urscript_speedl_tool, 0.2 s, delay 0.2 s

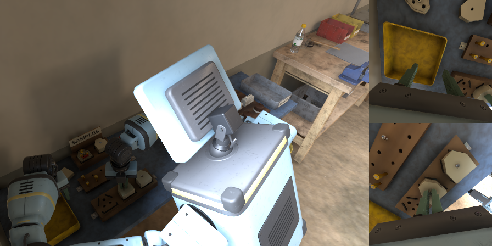R -175 898 588, 0 100 -1, 99 0 11, 7. L -392 874 489, 1 100 0, 74 0 67, 62. Base. Camera 973, 5 68 73, 100 -7 0

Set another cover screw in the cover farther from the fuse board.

speedl(in_tool([0.001, -0.001, -0.004, 0.01, 0.00, 0.57]), a=5) # right
rq_move(202) # right
speedl(in_tool([0.000, 0.000, 0.000, 0.00, 0.00, 0.00]), a=5) # left
rq_move(111) # left
set_base([0.000, 0.000, 0.00])
